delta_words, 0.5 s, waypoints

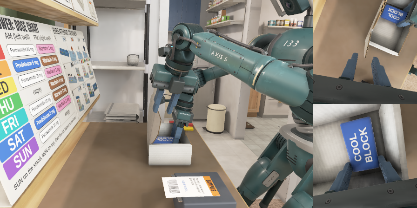R 81 350 859, -20 98 -1, -6 0 100, 57. L 24 174 646, -24 92 31, 95 16 26, 31. Base. Camera 387, 1 24 97, 100 -3 0

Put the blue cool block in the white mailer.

R down 8 tipaway 0 open 15 L right 1 tipaway 0 B500500500
